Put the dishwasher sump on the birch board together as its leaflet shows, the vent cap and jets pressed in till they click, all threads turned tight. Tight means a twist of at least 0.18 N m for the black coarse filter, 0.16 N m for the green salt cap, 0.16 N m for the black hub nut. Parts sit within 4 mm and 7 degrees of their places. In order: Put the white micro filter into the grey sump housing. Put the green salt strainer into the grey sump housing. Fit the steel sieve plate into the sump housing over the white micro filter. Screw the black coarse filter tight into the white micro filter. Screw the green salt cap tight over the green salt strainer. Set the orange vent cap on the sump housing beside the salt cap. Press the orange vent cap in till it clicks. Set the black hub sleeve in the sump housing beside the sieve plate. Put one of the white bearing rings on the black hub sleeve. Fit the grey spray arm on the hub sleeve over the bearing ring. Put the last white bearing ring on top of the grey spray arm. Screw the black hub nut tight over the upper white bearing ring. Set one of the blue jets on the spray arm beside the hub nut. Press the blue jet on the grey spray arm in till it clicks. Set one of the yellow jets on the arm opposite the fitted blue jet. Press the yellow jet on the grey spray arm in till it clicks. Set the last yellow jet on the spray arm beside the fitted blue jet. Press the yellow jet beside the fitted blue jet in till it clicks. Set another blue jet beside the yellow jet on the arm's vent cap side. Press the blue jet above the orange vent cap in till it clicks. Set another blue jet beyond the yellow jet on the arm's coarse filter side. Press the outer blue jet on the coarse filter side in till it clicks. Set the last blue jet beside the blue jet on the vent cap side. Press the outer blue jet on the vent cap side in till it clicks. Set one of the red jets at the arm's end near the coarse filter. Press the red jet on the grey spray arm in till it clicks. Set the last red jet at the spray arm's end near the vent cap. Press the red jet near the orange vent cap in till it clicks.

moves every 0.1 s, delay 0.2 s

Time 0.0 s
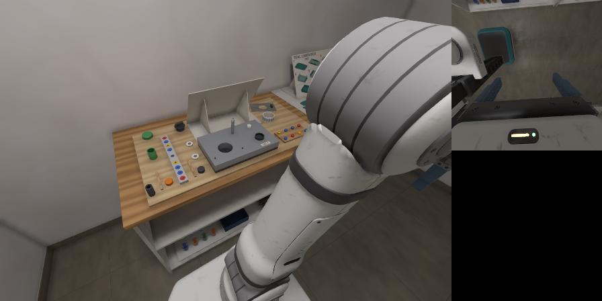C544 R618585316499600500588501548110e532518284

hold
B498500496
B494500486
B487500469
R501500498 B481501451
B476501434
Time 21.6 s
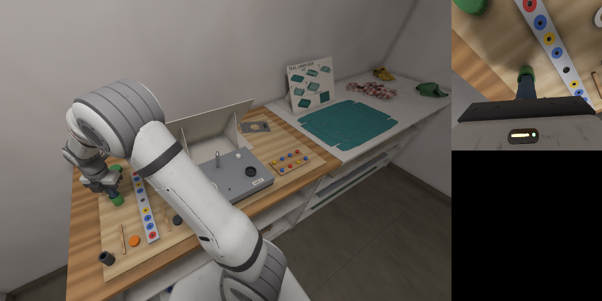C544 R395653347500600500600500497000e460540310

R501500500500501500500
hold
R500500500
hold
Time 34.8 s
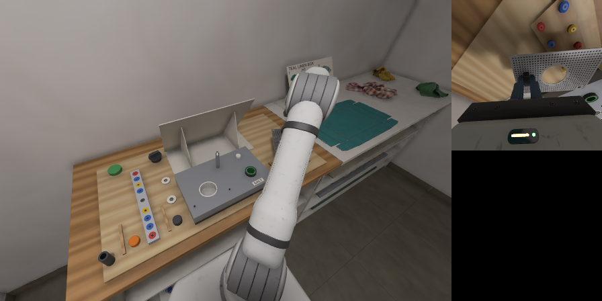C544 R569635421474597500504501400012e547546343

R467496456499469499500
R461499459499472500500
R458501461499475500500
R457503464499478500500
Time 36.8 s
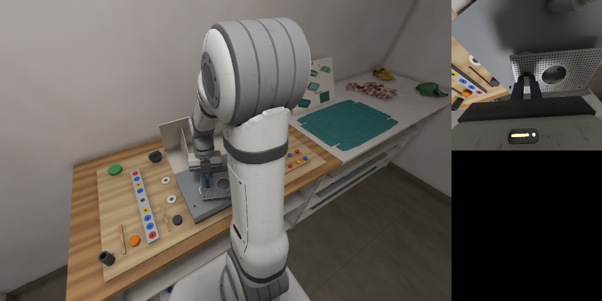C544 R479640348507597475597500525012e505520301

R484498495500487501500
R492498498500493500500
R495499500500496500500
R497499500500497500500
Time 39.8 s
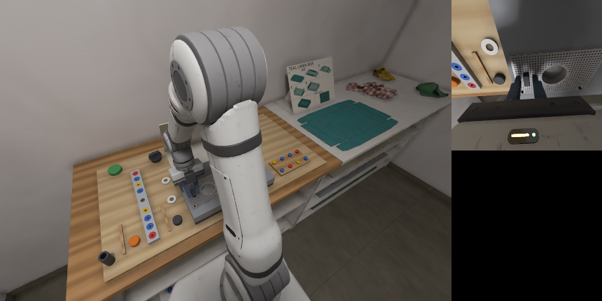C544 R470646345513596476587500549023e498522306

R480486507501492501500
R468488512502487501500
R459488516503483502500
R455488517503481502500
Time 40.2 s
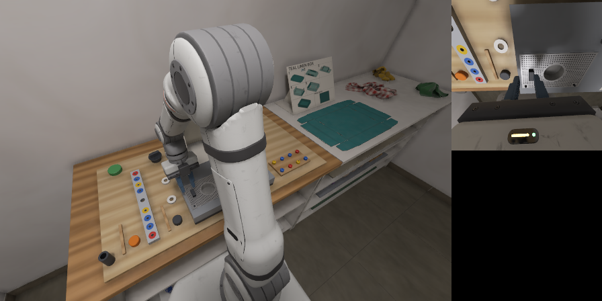C544 R462639348514597480581500559029e496522304

R455488517502481502500
R457488517502481503500
R459488518502481503500
R462489519502481503500
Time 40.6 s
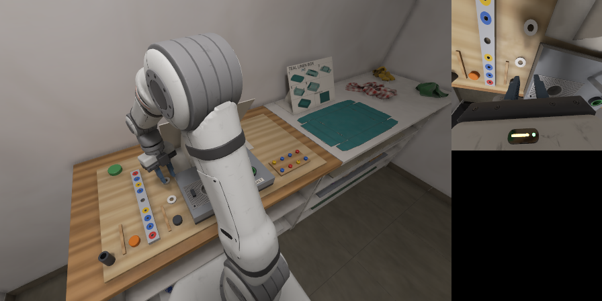C544 R443634356516598488561500579029e488525307

R465491521502481503500
R470491522502481503500
R474491523501481503500
R478492524501481503500
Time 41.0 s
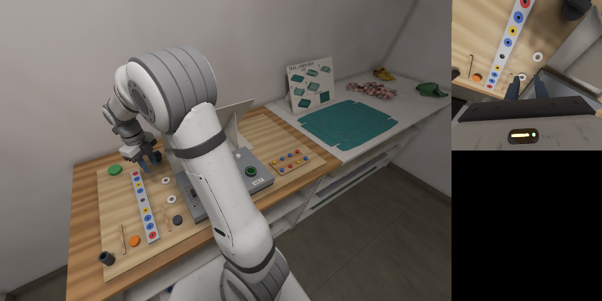C544 R428629365514599494535500593029e480529312

R481493526501482503500
R485493527501482503500
R489494528501481503500
R491497528500481503500
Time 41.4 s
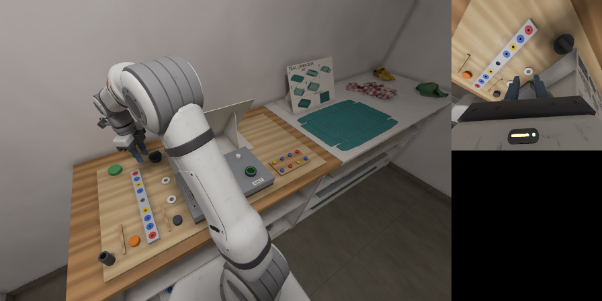C544 R420626375511599498512500599029e476533316

R493500528500481503500
R494506528500481503500
R496511526500481503500
R497517526500481502500
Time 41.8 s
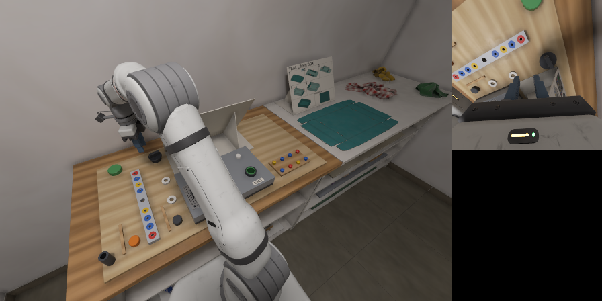C544 R416626388506600501479501598029e473539324

R499521525500481502500
R500526523499482503500
R501528521499484503500
R502523515500488502500
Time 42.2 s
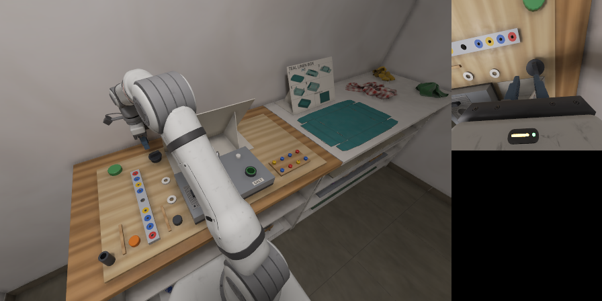C544 R415634398503600501456501590029e471543330

R502516510500492501500
R501509505500495501500
R500506503500497500500
R500503501
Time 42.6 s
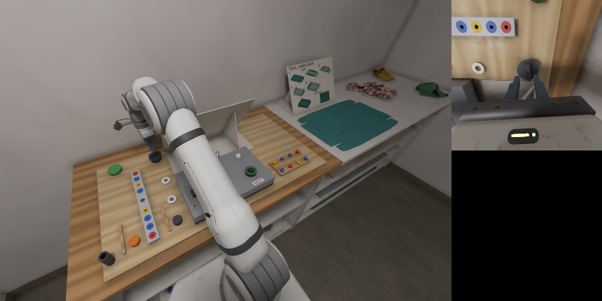C544 R416643404500600500441500581029e469550337

R500501500500499500500
R501500500
hold
R500500500
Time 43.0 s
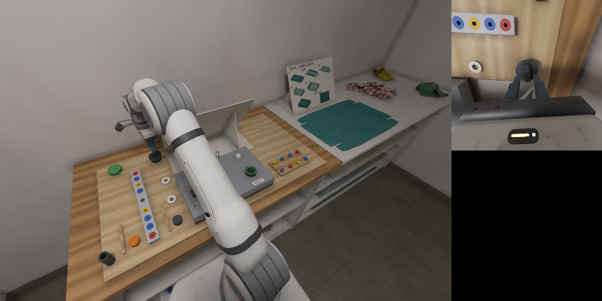C544 R416644404500600500440500580029e469550337

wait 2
R500507500
R499514500500499500500
R499516499500498500500
R499515499
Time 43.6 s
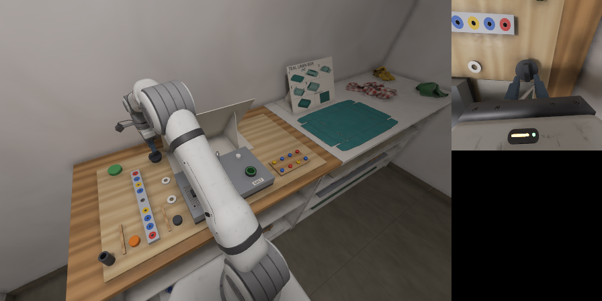C544 R416645405500600500440500580029e469551337

R500513500
R500512500500500501480
R500507500
R500503499500500500500
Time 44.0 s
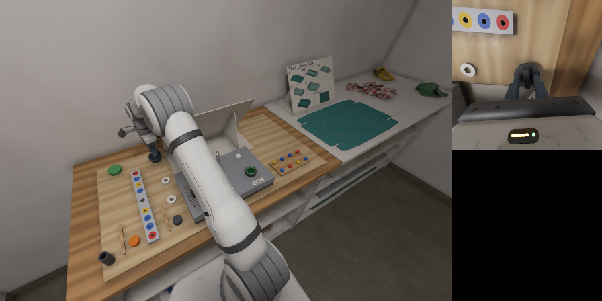C544 R415652404500600500438500579029e467553339

hold
R500500500
hold
hold
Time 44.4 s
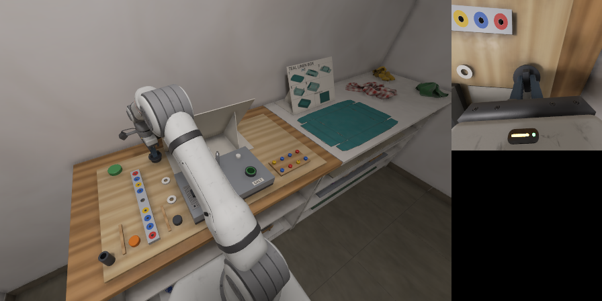C544 R415654404500600500438500579014e467554339

hold
R501489499
R501477496
R503469486
R505467475500499500500
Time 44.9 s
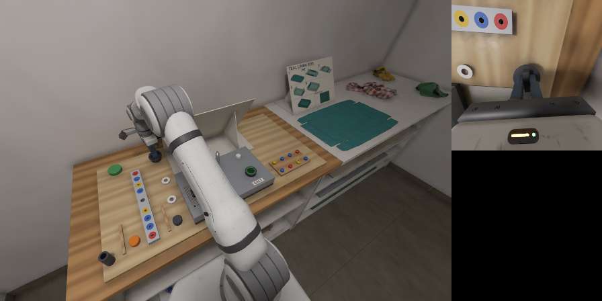C544 R416651404500600500438500579013e468552338

R506463468500498500500
R507460464
R510460463500498500500
R513463463499496499500
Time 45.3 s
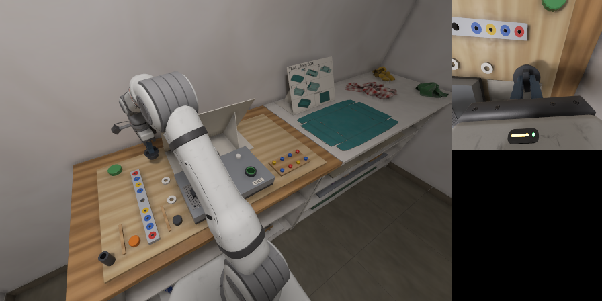C544 R417639395499600500437499578013e472543330

R520469463499494499500
R528477463500492500500
R537488466500488500500
R543498470499486499500
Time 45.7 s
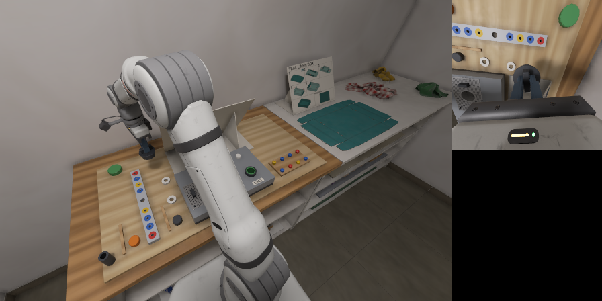C544 R423623379500600500433500574013e482530315

R546509476499485499500
R548515481500484500500
R549517483500485500500
R549517483500487499500
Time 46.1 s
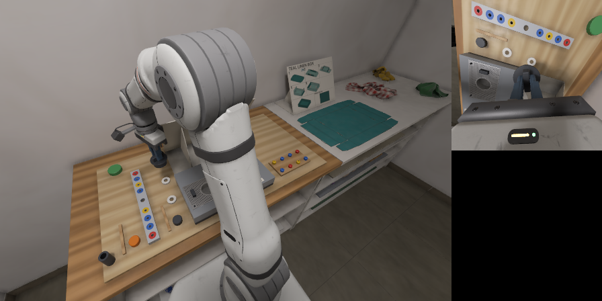C544 R441622366500600500420500560013e495522303

R549516484500491499500
R549514485500496499500
R547511487500501499500
R542509489500505499500
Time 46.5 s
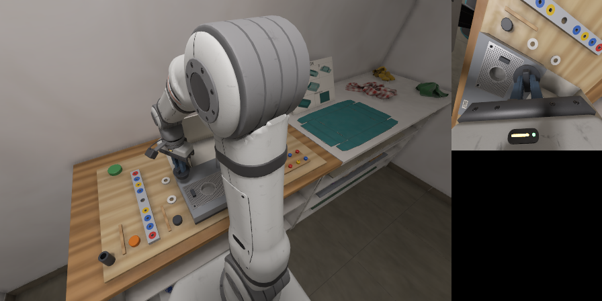C544 R462629358499600500410500543013e505518294

R531506492500506499500
R520503495500505500500
R511501498500504500500
R507500499
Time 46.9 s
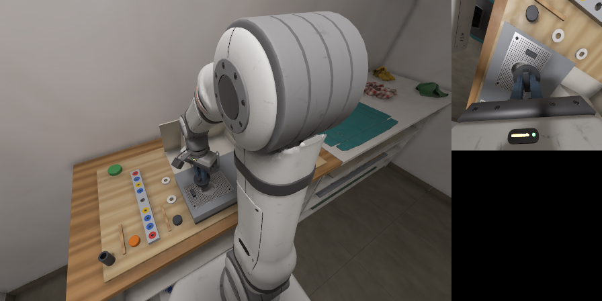C544 R479633353500600500412500547013e511517288

R504500500500501499500
R502500500
R501500500500501500500
hold
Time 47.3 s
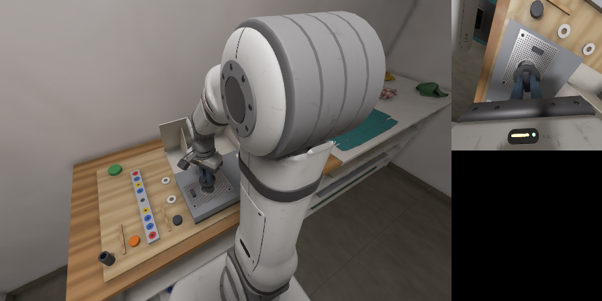C544 R483634353500600500414500551013e512517286

hold
hold
hold
R500507499
R499515498
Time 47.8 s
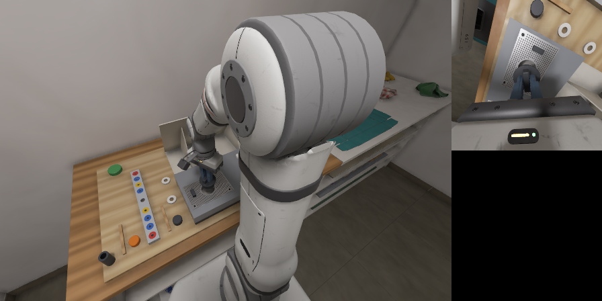C544 R483634353500600500414500551013e512517286

R499516498
R500514499
R500512500
R500512500
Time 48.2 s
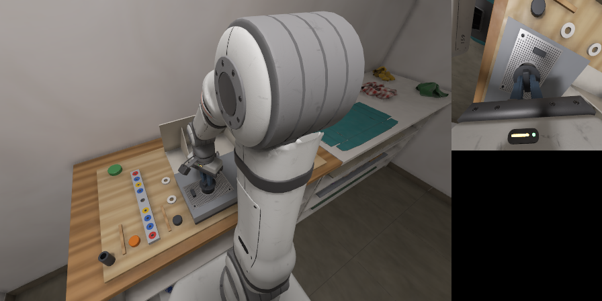C544 R483640352500600500414500551013e510517291

R500512500
R500511499500503500500
R500507500500522500500
R500502499500542500500
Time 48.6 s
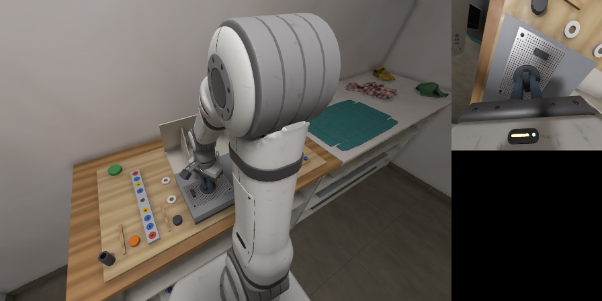C544 R483645352500600500415500553014e509518294

R500502499500551501500
R500502499500553501500
R501502499500553501500
R501502499499553501500
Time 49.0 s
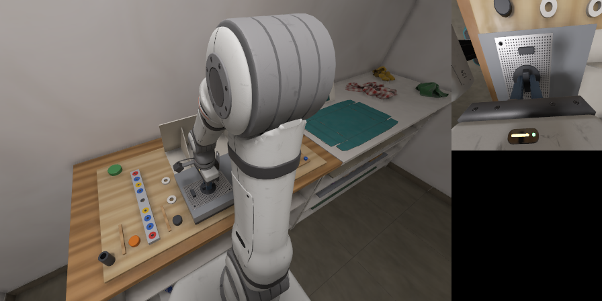C544 R483645352500600500459500591013e508518295

R501502498499553501500
R501502498499553501500
R501502498500553501500
R501502498500554501500
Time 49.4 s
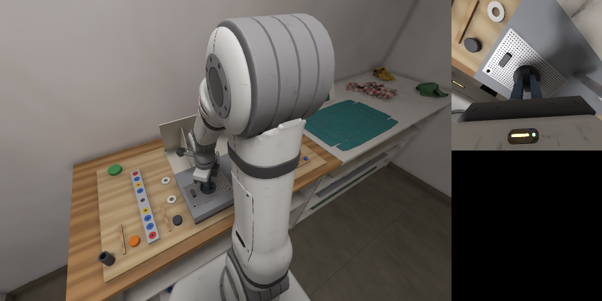C544 R483645352500600500544500590013e508518295

R500502498499554501500
R500502497499553501500
R500501497499553501500
R500501497499553501500
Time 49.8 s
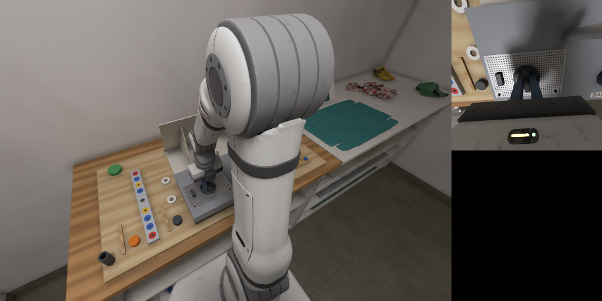C544 R483645352500600501595500532013e508518295

R500501497499554501500
R499501497499554501500
R499501497499553501500
R499501497499553501500
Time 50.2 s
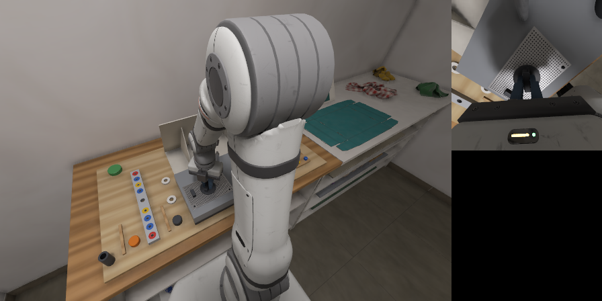C544 R483646352501600501589500455013e508518295

R499501497499553502500
R499501498500553502500
R499501498500553501500
R499501498499553501500
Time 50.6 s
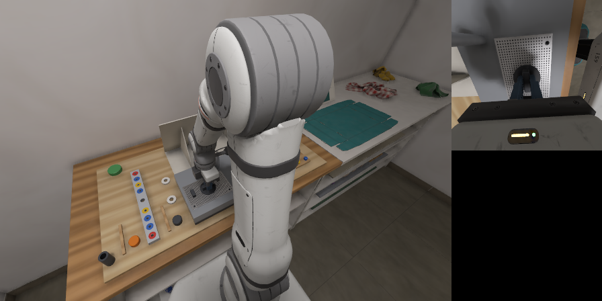C544 R483646352500600501532501405013e508518295

R499501498499554502500
R499501498500554502500
R499500499500553501500
R499500499500549501500
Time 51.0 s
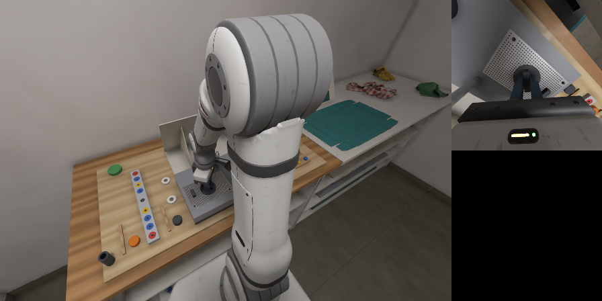C544 R483646352500600500455500411013e508518295

R499500499500531501500
R499500499500512501500
hold
hold
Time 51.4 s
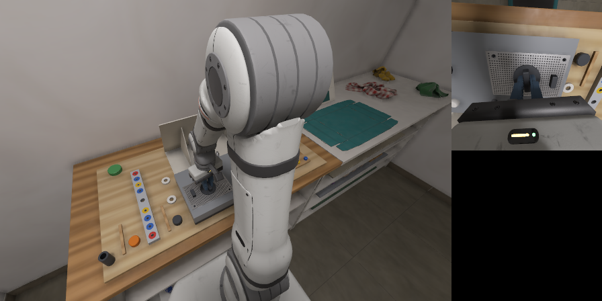C544 R483646352500600500420500440013e508518295

R499500499500500500540
R499500499500499500540
R499500499500499500540
R499500500500500500540
hold
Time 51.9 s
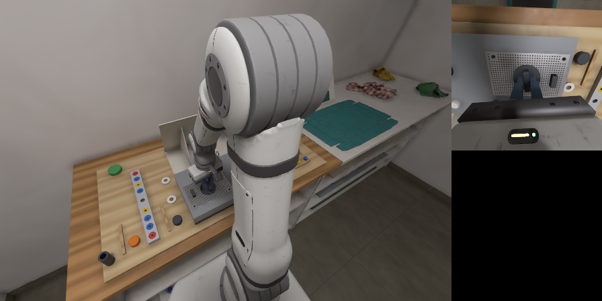C544 R483646352500600500419500441017e508518295

R500500500500496500500
R500499500500478500500
R500499500500459500500
R500500500500450500500
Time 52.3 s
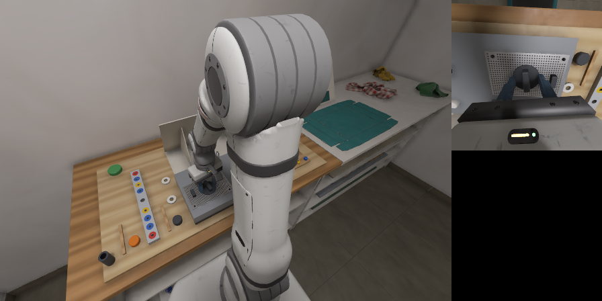C544 R483646352500600500421500439053e508518295

R500500500500448500500
R500500500500448500500
R500500500500448500500
R500500500501447499500
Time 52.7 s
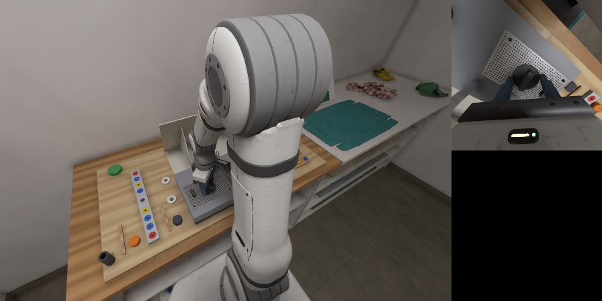C544 R483646352500600500487500401057e508518295

R500500500501447499500
R500500500500448500500
R501500500500448500500
R500500500500448499500
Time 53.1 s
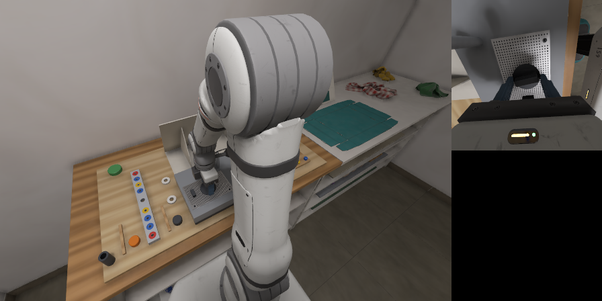C544 R483646352500600500561500421057e508518295

R500499499500448499500
R500500500500448499500
R500500500500448500500
R500500500500447500500
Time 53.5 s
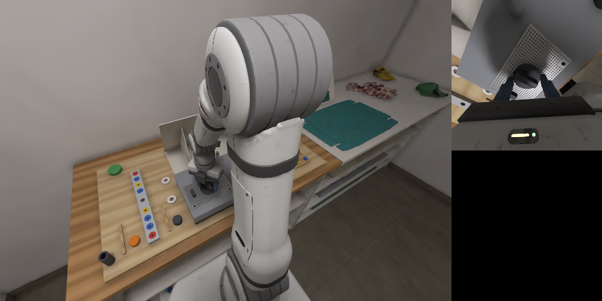C544 R483646352500600500597500476057e508518295

R500499500500447499500
R500500500500448499500
R500500500500448500500
R500500500501448500500
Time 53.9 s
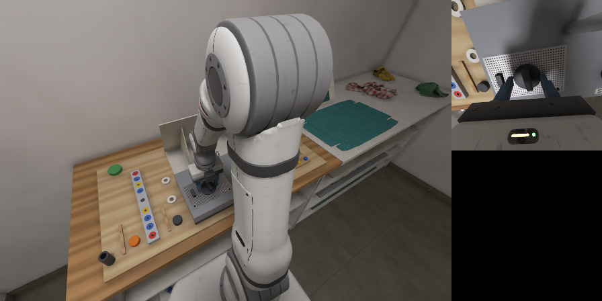C544 R483646352500600500585500552057e508518295

R500500500501448500500
R500500500500448499500
R500500500500448499500
R500500500500447499500
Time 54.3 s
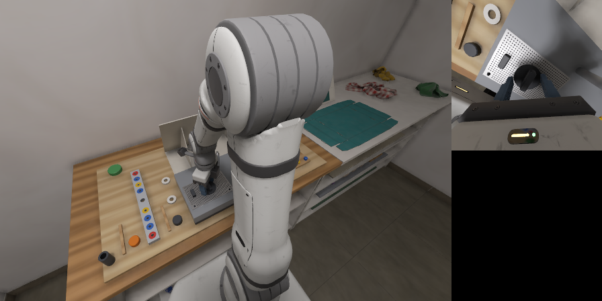C544 R483646352500600500515500599057e508518296

R500499500500451500486
R500499500500469500500
R501500500500488500500
hold
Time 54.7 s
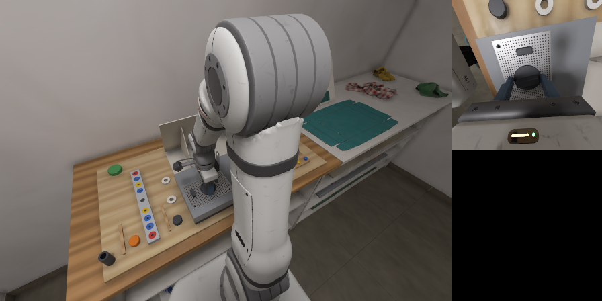C544 R483646352500600500445500584055e508518295

R501500499500504500500
R501500499500522500500
R501500499500541500500
R501501499500550500500
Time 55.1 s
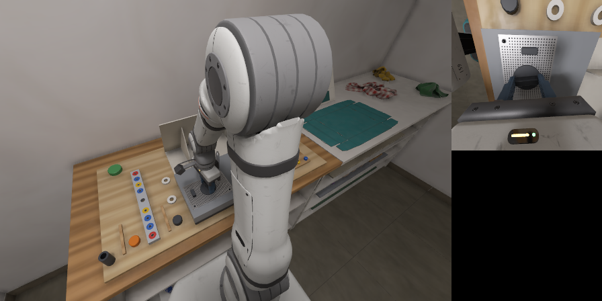C544 R483646352500600500446500584047e508518295

R501501499500552501500
R501500499500553501500
R501500498500553501500
R501500498499553500500
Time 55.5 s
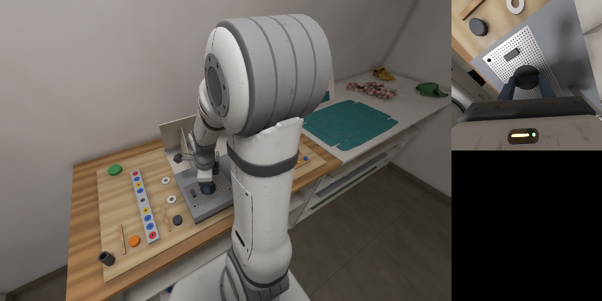C544 R483646352500600500515500599047e508518295

R501500498499553501500
R501500498499552501500
R500500497499552501500
R500500497499553501500
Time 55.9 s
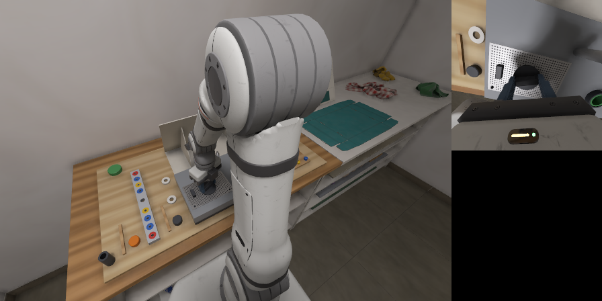C544 R483646352500600501580500561047e508518295

R500500497499553501500
R500500497499552501500
R500500497499552502500
R499500497499553502500
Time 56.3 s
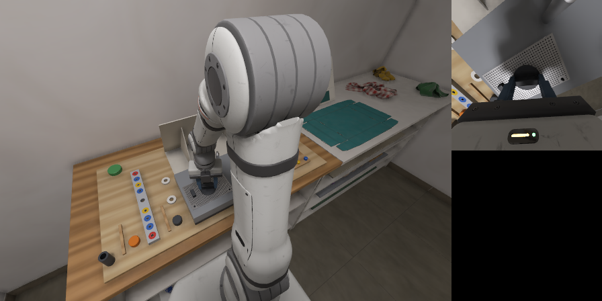C544 R483646352501600501600499498047e508518295

R499500497500553501500
R499500497500553501500
R499500498500553502500
R499500498500552502500
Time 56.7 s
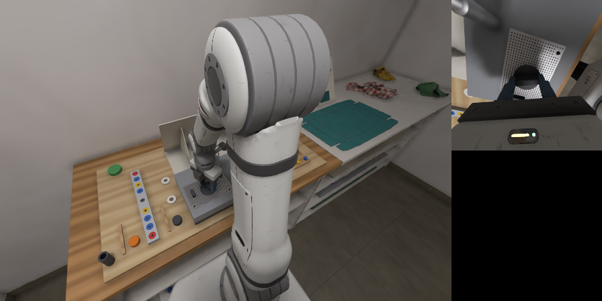C544 R483646352501600500564500423047e508518295

R499500498500552501500
R499500498500553501500
R498500498500553501500
R499500499500553501500
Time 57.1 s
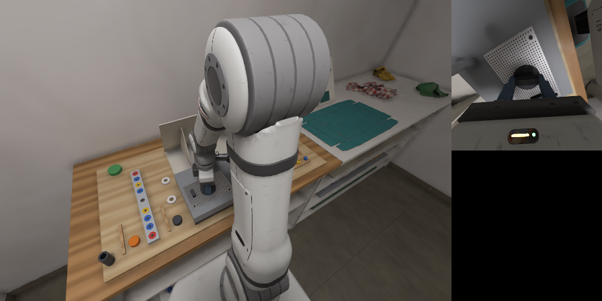C544 R483647352501600500492500400047e508518296

R499500499500549501500
R499500499500531501500
R499500499500513501500
R500500498
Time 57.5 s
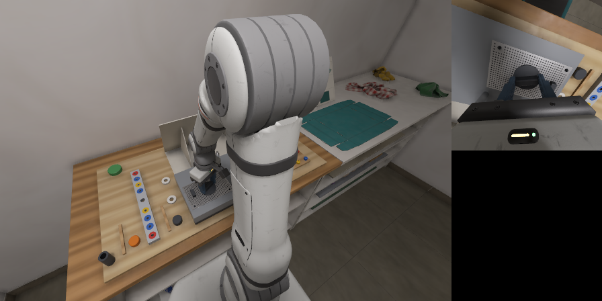C544 R483647352500600500434500425048e508518296

R500500498500503500500
hold
hold
R500500498500503500510
hold
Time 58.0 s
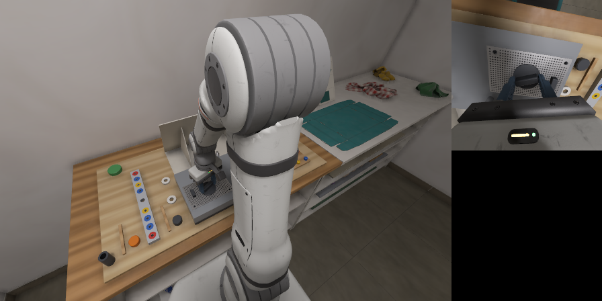C544 R483647352500600500427500432048e508518296

hold
hold
hold
hold
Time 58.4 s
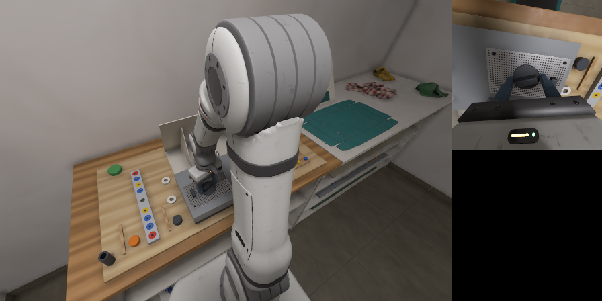C544 R483647352500600500426500433058e508518295

R500488500
R498477500500499500515
R491478499500496500500
R482486499499492500500
R469494501499487500500
